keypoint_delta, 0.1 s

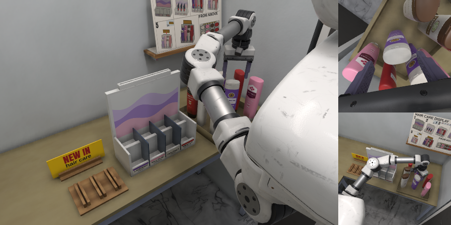R 279 442 926, 0 100 1, -100 0 7, 79. Base. Camera 701, 0 57 82, 100 0 0

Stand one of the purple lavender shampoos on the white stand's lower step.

R496517504502500498502501498
